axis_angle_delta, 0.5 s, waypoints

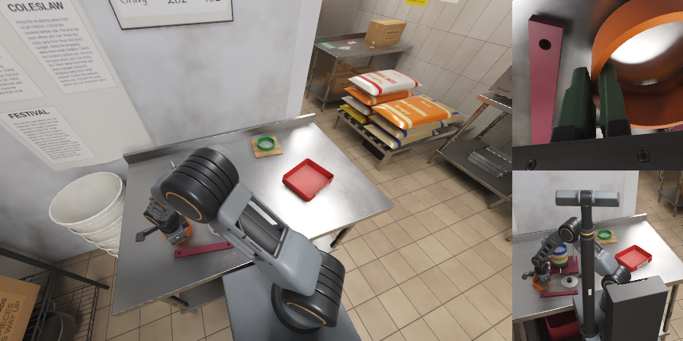R 378 324 49, 0 0 -100, 96 29 0, 8. Base. Head -18 48. Camera 15 142 747, 63 -21 -75, -31 -95 0

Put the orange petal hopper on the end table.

position: 0.0 0.0 -0.5; rotation: 0.62 -0.77 -0.14 0.3; gripper: 2.6
base: 0.0 0.0 0.0
